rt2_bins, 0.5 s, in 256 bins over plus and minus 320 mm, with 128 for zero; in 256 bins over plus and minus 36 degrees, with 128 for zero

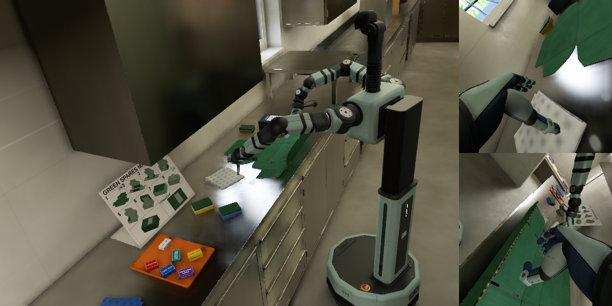R 452 105 1041, 0 0 -100, -23 97 0, 29, tips 13 11 90, 13 68 91, 5 37 62, -8 34 55. L 545 497 948, 26 0 -97, -89 38 -24, 81, tips 13 12 102, 17 -90 104, 3 -91 104, -11 -92 101. Base. Camera -848 1483 1975, 72 -50 -48, -62 -77 -14

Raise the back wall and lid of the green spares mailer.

0 128 128 128 128 128 128 110 129 122 131 128 136 130 128 133 136 128 129 134 128 128 128 128 128 128 0 128 128 128 128 128 128 128 128 128 128 128 128 128 128 128
